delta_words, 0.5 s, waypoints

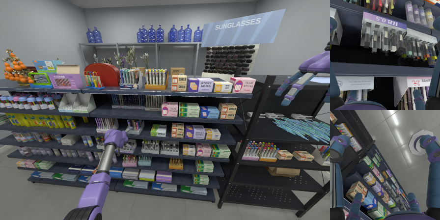R 586 158 423, 0 100 0, -99 0 -16, 195, tips 0 -110 179, 109 0 179, 0 109 179, -109 0 179. L -367 635 735, -18 71 69, -56 50 -66, 195, tips 0 129 166, 129 0 166, 0 -129 166, -129 0 166. Camera 1562, 0 43 90, 100 0 0

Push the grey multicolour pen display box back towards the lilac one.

R right 0 L left 29 down 8 near 8 cw 1t500501501i500500501m499503501r500499500
